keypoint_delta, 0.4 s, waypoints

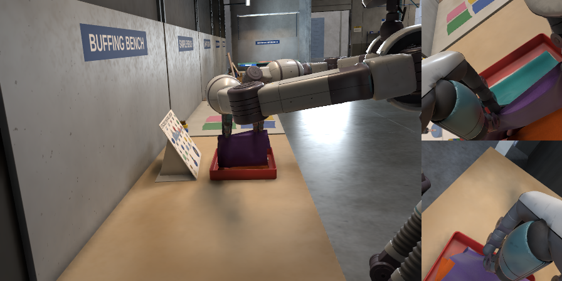R 202 373 1686, 1 100 1, -9 1 -100, 0, tips 22 51 151, 30 69 154, 6 67 153. L 56 395 1698, -1 100 0, -10 0 -100, 0, tips 21 -52 152, 30 -70 154, 6 -67 152. Base. Camera 586, -1 24 97, 100 5 0

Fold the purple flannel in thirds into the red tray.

R499500496t502513495i500491497m500499499 L499499495t502488495i499509496m500501499 B500500500
